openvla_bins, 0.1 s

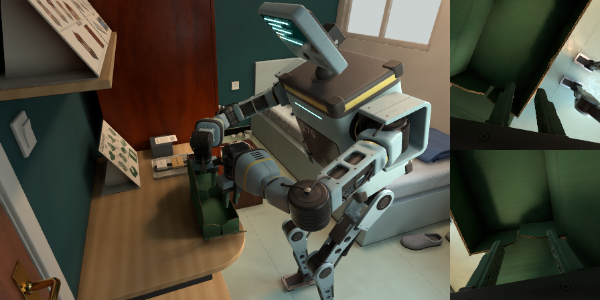R -82 146 1145, 1 88 48, -96 15 -25, 60. L 20 189 1017, -7 85 52, 85 -22 48, 29. Base. Camera 1517, -3 -87 -49

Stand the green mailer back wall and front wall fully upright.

128 128 128 128 128 128 139 127 129 126 130 113 126 67 128 128 128
